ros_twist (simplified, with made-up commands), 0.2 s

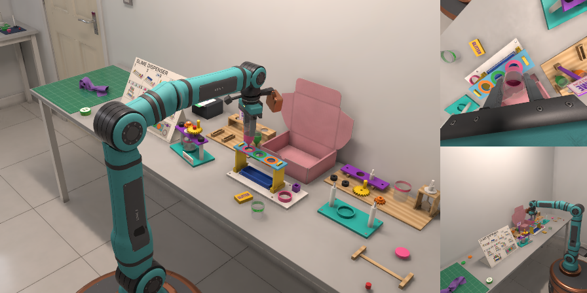R 605 5 1009, 0 0 -100, 37 93 0, 41. Base. Camera -519 -999 1838, 60 62 -51, 72 -69 0

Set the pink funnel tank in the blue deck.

twist: {linear: {x: 0.001, y: 0.004, z: -0.036}, angular: {x: 0.00, y: 0.00, z: 0.00}}
gripper: {position: 0.037}
cmd_vel: {linear: {x: 0.000, y: 0.000}, angular: {z: 0.00}}
